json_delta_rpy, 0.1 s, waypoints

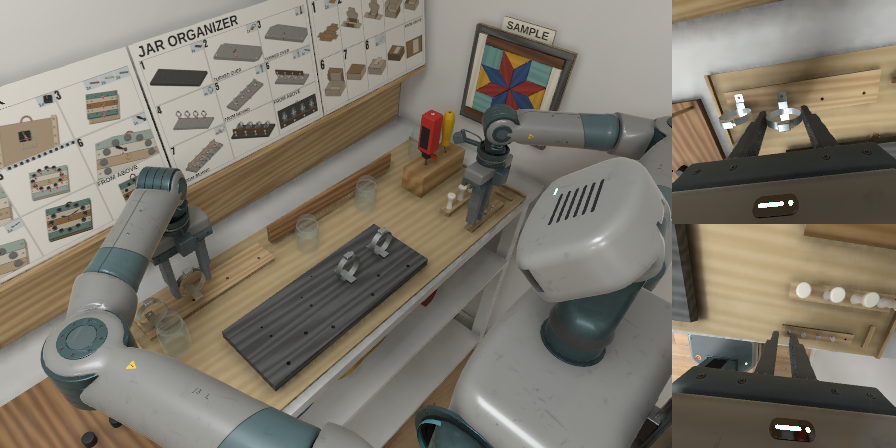R 425 -476 59, 0 3 -100, -2 -100 -3, 20. L 718 151 78, 0 0 -100, -1 -100 0, 63. Base. Camera 13 413 887, 52 -51 -68, -70 -71 0

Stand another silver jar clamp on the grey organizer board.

{"right": {"position": {"x": -0.3, "y": -0.2, "z": -0.4}, "rotation": {"roll": 0.0, "pitch": -0.1, "yaw": 0.0}}, "left": {"position": {"x": -54.2, "y": -43.6, "z": 16.2}, "rotation": {"roll": -0.2, "pitch": 0.1, "yaw": 0.4}, "grip": 0.41}}
